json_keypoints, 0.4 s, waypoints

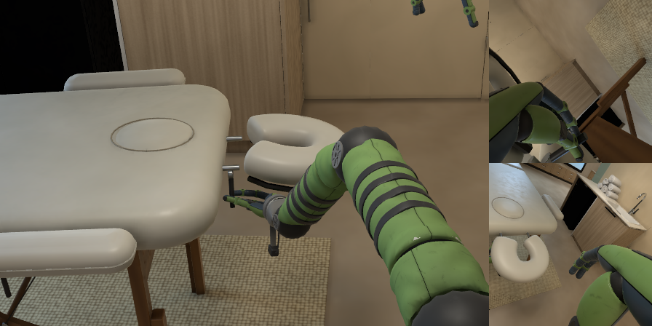R 613 -381 1021, 0 0 -100, 100 0 0, 118, tips 15 -28 141, 23 110 144, 6 110 144. L 910 -19 602, 94 35 -6, -31 89 34, 8, tips 14 -28 147, 22 -51 143, 5 -52 143. Camera -295 747 1483, 73 -49 -48, -59 -80 -8
{"right": {"points": [612.8, -381.0, 1141.1, 543.6, -380.9, 1021.2, 681.7, -380.9, 1021.0], "thumb": [15.1, -27.7, 140.8], "index": [23.2, 110.2, 143.8], "middle": [6.2, 110.4, 143.8]}, "left": {"points": [797.3, -60.8, 608.7, 905.3, -6.5, 606.7, 914.0, -31.7, 597.2], "thumb": [14.3, -28.4, 146.9], "index": [22.5, -51.0, 143.4], "middle": [5.2, -52.4, 142.9]}}

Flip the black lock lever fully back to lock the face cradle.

{"right": {"points": [612.8, -381.1, 1140.9, 543.6, -381.0, 1021.0, 681.7, -381.0, 1020.9]}, "left": {"points": [815.5, -76.9, 596.4, 923.9, -24.4, 596.8, 931.1, -43.1, 596.7], "thumb": [17.0, -56.3, 143.6], "index": [20.1, -37.8, 137.1], "middle": [5.2, -43.8, 139.3]}}
